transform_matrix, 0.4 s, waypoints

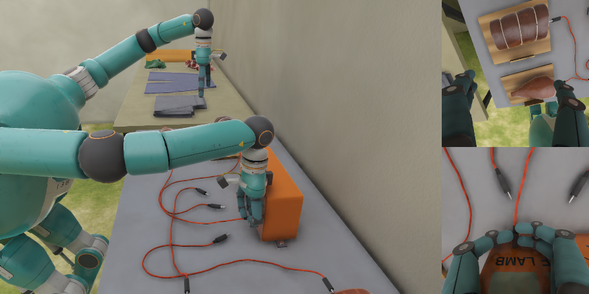R 684 -175 39, 0 -1 -100, -26 96 -1, 3, tips 0 -12 129, 12 8 130, -12 10 130. L 516 324 229, 0 0 -100, 0 -100 0, 126, tips 0 75 145, 12 -74 147, -12 -74 147. Base. Camera 635 -741 517, -4 89 -45, 100 6 3
right matrix: -0.965 -0.264 -0.004 0.684 -0.264 0.965 -0.010 -0.175 0.007 -0.009 -1.000 0.039; gripper: 0.003; thumb: 0.000 -0.012 0.129; index: 0.012 0.008 0.130; middle: -0.012 0.010 0.130
left matrix: 1.000 0.001 0.001 0.516 0.001 -1.000 0.000 0.324 0.001 0.000 -1.000 0.229; gripper: 0.126; thumb: 0.000 0.075 0.145; index: 0.012 -0.074 0.147; middle: -0.012 -0.074 0.147
base: 0.000 0.000 0.000

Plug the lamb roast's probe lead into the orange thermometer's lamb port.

right matrix: -0.965 -0.263 0.000 0.685 -0.263 0.965 -0.010 -0.175 0.003 -0.010 -1.000 0.039; gripper: 0.018; thumb: 0.000 -0.018 0.130; index: 0.012 0.016 0.130; middle: -0.012 0.018 0.131
left matrix: 1.000 0.001 0.000 0.516 0.001 -1.000 0.000 0.324 0.000 0.000 -1.000 0.229
